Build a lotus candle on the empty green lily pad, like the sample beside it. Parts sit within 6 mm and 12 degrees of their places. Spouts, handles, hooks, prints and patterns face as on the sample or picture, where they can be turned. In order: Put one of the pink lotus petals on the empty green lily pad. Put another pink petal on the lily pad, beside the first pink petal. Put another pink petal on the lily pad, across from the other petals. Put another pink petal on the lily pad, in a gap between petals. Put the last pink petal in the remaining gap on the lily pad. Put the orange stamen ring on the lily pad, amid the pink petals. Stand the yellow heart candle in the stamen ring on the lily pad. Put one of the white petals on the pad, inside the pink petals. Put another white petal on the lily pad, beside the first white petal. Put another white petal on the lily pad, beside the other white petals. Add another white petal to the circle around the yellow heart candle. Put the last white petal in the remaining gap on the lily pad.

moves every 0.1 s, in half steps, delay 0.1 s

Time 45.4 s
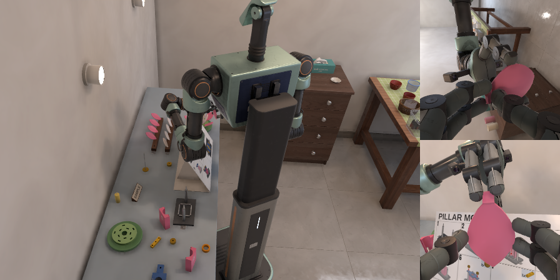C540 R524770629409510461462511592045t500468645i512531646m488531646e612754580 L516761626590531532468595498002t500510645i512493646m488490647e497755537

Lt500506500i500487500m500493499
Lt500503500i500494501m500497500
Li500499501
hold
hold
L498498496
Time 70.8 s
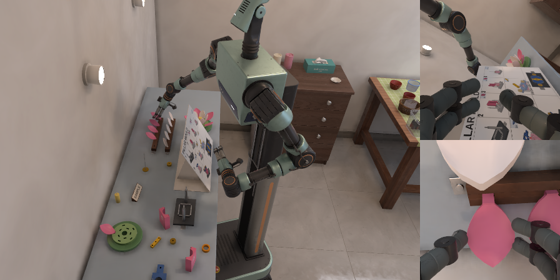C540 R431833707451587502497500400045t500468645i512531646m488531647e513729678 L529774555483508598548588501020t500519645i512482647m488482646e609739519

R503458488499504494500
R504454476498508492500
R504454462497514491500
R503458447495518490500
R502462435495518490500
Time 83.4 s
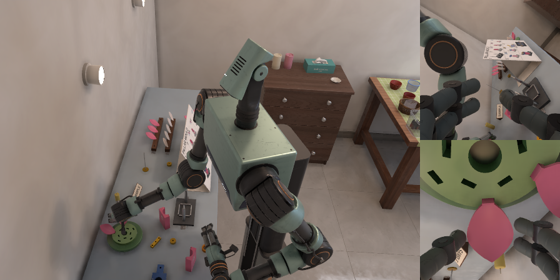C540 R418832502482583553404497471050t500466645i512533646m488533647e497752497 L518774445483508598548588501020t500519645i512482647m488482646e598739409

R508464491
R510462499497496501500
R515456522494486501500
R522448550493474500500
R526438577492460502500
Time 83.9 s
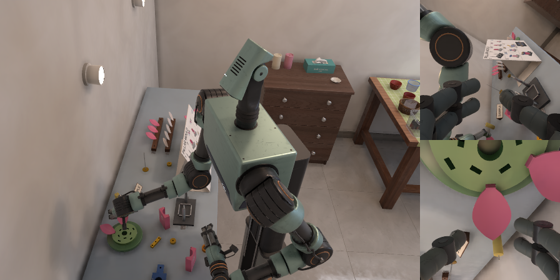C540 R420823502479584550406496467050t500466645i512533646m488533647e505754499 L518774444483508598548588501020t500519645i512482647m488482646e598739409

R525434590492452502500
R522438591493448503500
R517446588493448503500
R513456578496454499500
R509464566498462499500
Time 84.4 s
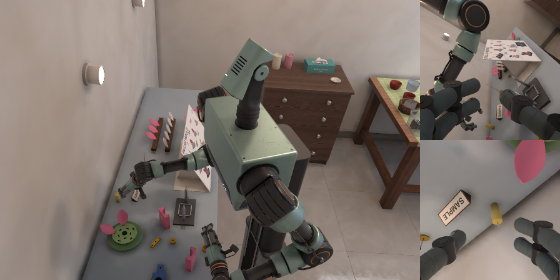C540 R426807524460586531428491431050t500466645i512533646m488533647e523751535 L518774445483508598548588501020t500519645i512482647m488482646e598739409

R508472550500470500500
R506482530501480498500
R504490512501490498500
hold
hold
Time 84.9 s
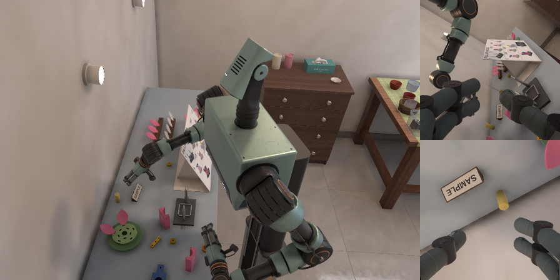C540 R428801535455587520447492416050t500466645i512533646m488533647e522735562 L518774445483508598548588501020t500519645i512482647m488482646e598739409

hold
R500498500
hold
hold
R499498497
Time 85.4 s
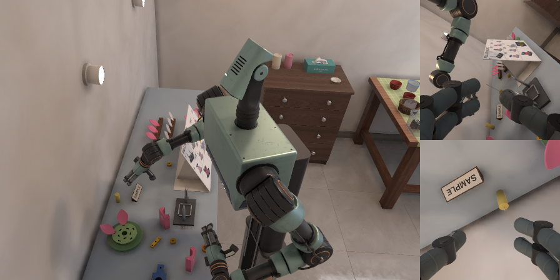C540 R428801535455587520447492416050t500466645i512533646m488533647e522735563 L518774445483508598548588501020t500519645i512482647m488482646e598739409

hold
hold
hold
B499497500
B496491500
B492482501
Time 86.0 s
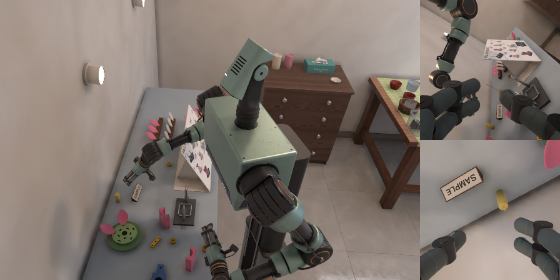C540 R428801535455587520447492416050t500466645i512533646m488533647e521735563 L518774445483508598548588501020t500519645i512482647m488482646e598739410

R501500506 B489474501
B486466501
B482459501
B479453501
B477448501
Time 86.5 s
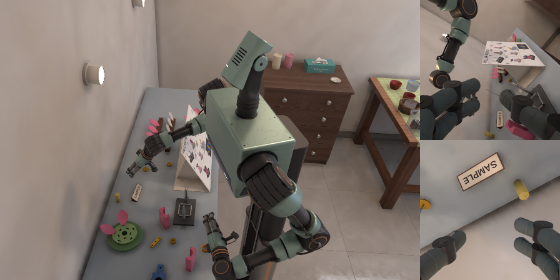C540 R429801548455587520447492415050t500466645i512533646m488533647e522735579 L519774458483508598548588501020t500519645i512482647m488482646e599739426

B476443502
B474440502
B473438502
B472436501
B472435501
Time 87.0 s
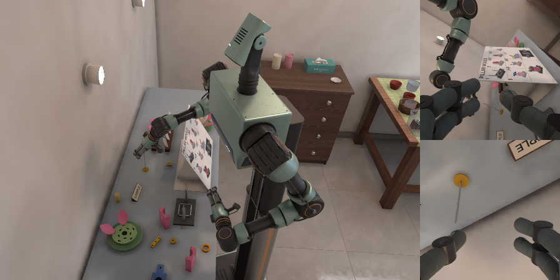C540 R431801584455587520448492415050t500466645i512533646m488533647e525735612 L523774495482508598548588502020t500519645i512482647m488482646e603739460

B473438502
B473438502
B475442502
R501498496500500500500 B476445501
B479452501
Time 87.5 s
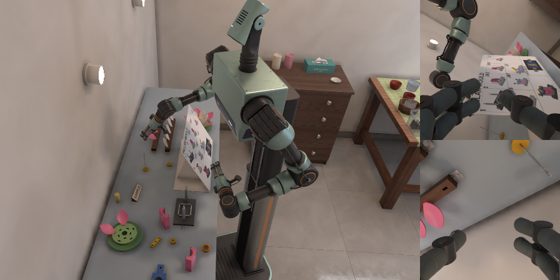C540 R434801620455587519448492415050t500466645i512533646m488533647e527735649 L526774532482508598548588502020t500519645i512482647m488482646e606739497

B482458501
R500496493 B485465501
B488471501
B491480501
B494488501
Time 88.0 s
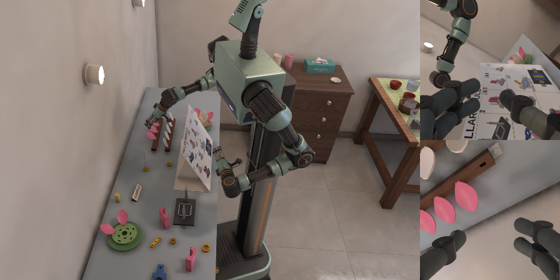C540 R435801644455587519449491415050t500466645i512533646m488533647e528735672 L528774555481508598548588502020t500519645i512482647m488482646e608739520

hold
hold
hold
hold
hold
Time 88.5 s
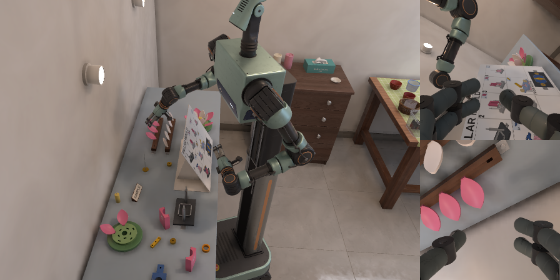C540 R436801646454587519449492415050t500466645i512533646m488533647e529735675 L528774558481508598548588502020t500519645i512482647m488482646e608739524

hold
hold
hold
hold
R498504511501496498500
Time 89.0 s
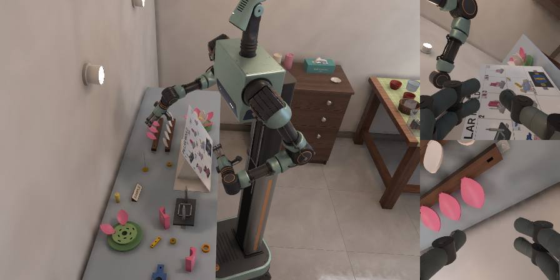C540 R435801646455587519449491415050t500466645i512533646m488533647e529735676 L528774558481508598548588502020t500519645i512482647m488482646e608739524

R497514529501488498500
R495528559502480497500
R492538585505472496500
R492542600505466496500
R495544609503464495500
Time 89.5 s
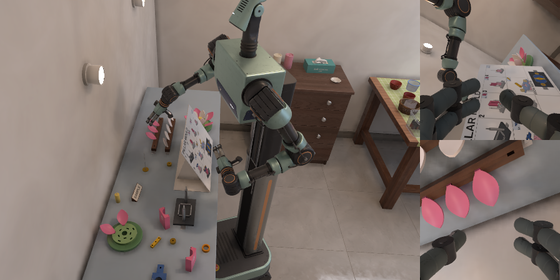C540 R434806655454588515458494409050t500466645i512533646m488533647e525725686 L528774558481508598548588502020t500519645i512482647m488482646e608739524

R500544613504464498500
R504540608504464501500
R509534589505470503500
R511530564505480503500
R506536535503490502500
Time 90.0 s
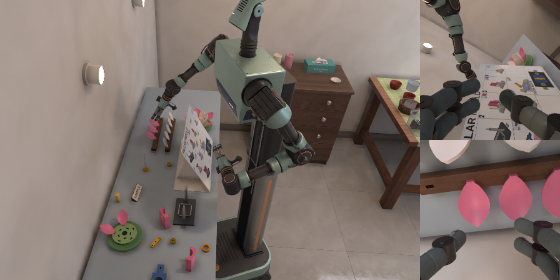C540 R434818686453588503492499400050t500466645i512533646m488533647e520713693 L528774558481508598548588502020t500519645i512482647m488482646e608739524

R496540509502496501500
R495534497
R496522495
R499512497
R501508498
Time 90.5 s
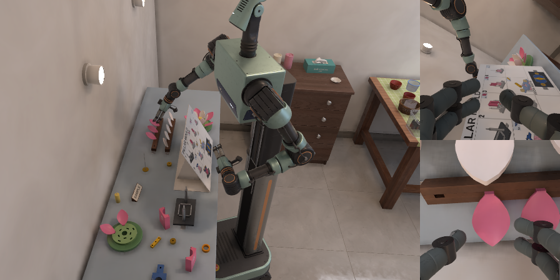C540 R434827690452588502496500400050t500466645i512533646m488533647e521723687 L528774558481508598548588502020t500519645i512482647m488482646e608739524

hold
hold
hold
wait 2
R501496496
hold
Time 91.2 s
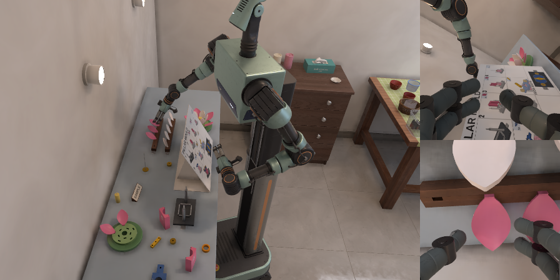C540 R434829690452588502496500400050t500466645i512533646m488533647e521724686 L528774558481508598548588502020t500519645i512482647m488482646e608739524

hold
hold
R494504501501498503500
R488512500
R488518500
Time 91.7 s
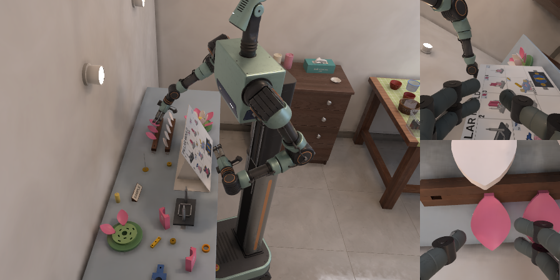C540 R434829690451587502497500400050t500466645i512533646m488533647e521725686 L528774558481508598548588502020t500519645i512482647m488482646e608739524

R491518499500498500500
R496516499
R497512498
R497510498
R499508497
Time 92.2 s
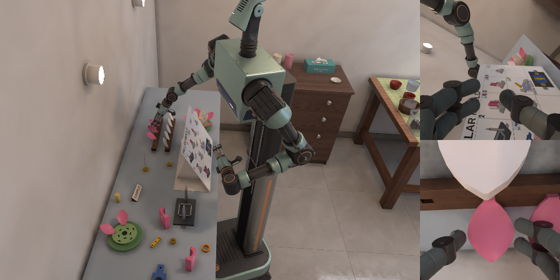C540 R431834690451587501498500400050t500466645i512533646m488533647e519730681 L528774558481508598548588502020t500519645i512482647m488482646e608739524

R499502497
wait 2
Rt500501500m500499500
Rt500505499i500497500m500497500
hold
Ri500496500m500497500
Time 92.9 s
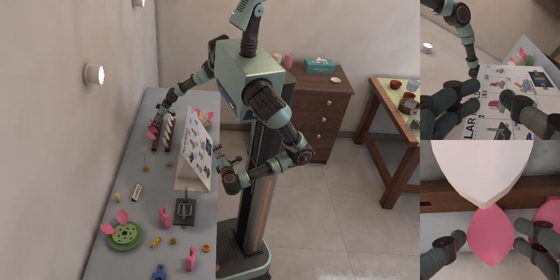C540 R431835690451587501498500400048t500467645i512533646m488532646e518731680 L528774558481508598548588502020t500519645i512482647m488482646e608739524

R501494498t500504500m500496500
R501486498i500497500
R500480500m500496499
R500474500t500505499i500496499m500495499
R501470498498506499500
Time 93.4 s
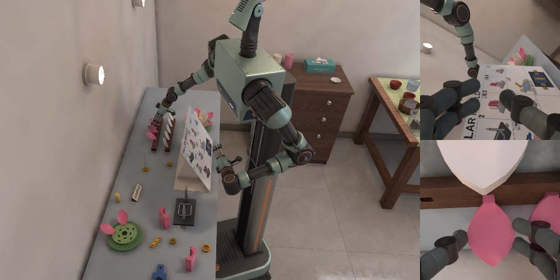C540 R431833690451587501498500400046t500468646i512531647m488531647e519729682 L528774558481508598548588502020t500519645i512482647m488482646e608739524

R497466493493518496500
R496466488485534490500
R492462483482546488500
R493460474480554487500
R495464463479556489500
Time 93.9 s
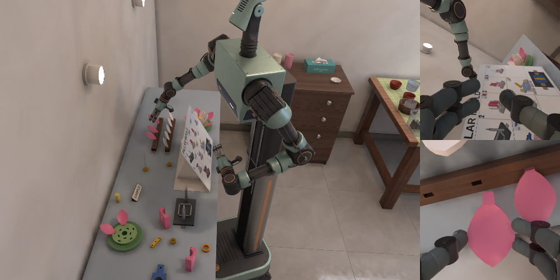C540 R430824689457590503475492403045t500468645i512531646m488531647e518723687 L528774558481508598548588502020t500519645i512482647m488482646e608739524

R495466456480558490500
R497468450483560489500
R497470446483560489500
R498472441483560489500
R500472438485560490500
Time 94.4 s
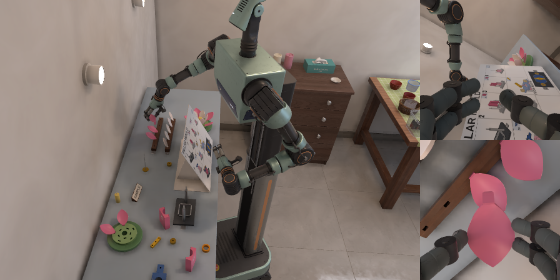C540 R429816677469595507428482432045t500468645i512531646m488531647e514722687 L528774558481508598548588502020t500519645i512482647m488482646e608739524

R501472436487560491500
R502472435488560492500
R504472431488560492500
R504472431488558492500
R504472431489560491500
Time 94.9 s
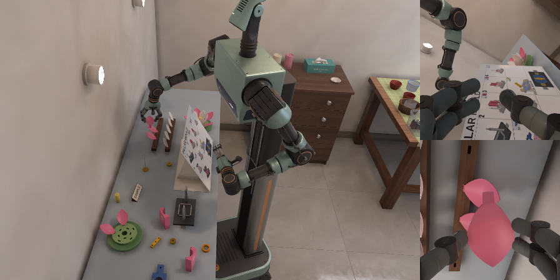C540 R429809660482598509403484483045t500468645i512531646m488531647e512730681 L528774558481508598548588502020t500519645i512482647m488482646e608739524

R503472433489560491500
R503472430489560491500
R504476436492554490500
R505478446494548491500
R505484460494536494500
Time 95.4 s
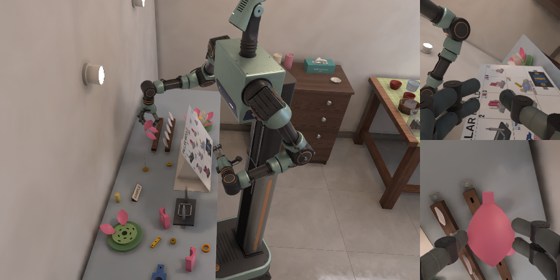C540 R430803644494600506406492533045t500468645i512531646m488531647e507739668 L528774558481508598548588502020t500519645i512482647m488482646e608739524

R503488473496524495500
R503492485497512498500
hold
R500498500500502500500
R500498500
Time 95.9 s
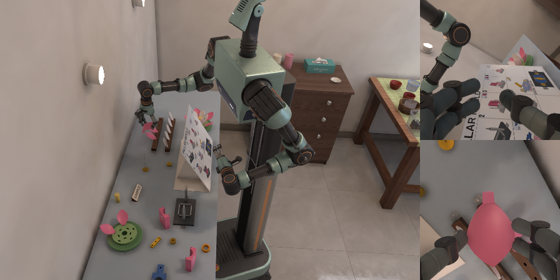C540 R430800636499600503417498555045t500468645i512531646m488531647e505742663 L528774558481508598548588502020t500519645i512482647m488482646e608739524

hold
B501502501
B505509504
B510519508
B516530512
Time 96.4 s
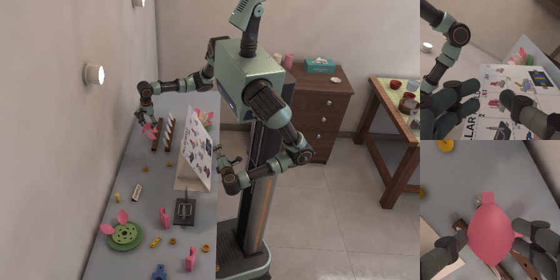C540 R430800635500600503417498555045t500468645i512531646m488531647e504742661 L528774557481508598548588502020t500519645i512482647m488482646e608739523

B521539516
B525547520
B527552523
B529557524
B530559525
